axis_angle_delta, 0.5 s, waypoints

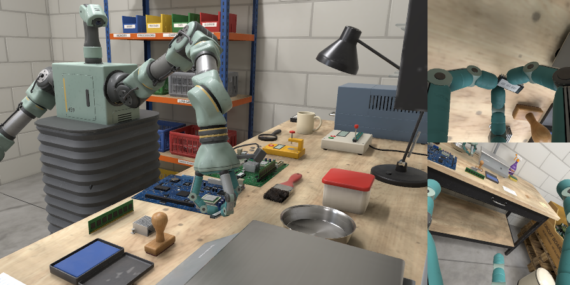R 429 -120 202, 19 98 -7, 98 -20 -1, 142, tips 0 -82 147, 71 41 147, -71 41 147. L 376 749 50, 13 22 -97, 62 74 25, 13, tips 0 19 132, 9 -5 129, -12 -8 132. Camera 973 1078 383, -83 -49 -25, -51 86 1

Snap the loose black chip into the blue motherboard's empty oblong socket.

right position: 0.0 0.0 0.0
left position: -4.0 -7.4 2.5; rotation: 0.51 0.00 -0.86 22.8; gripper: 0.0; thumb: 0.0 -0.3 -0.2; index: -0.1 0.0 0.0; middle: 0.4 0.6 -0.4
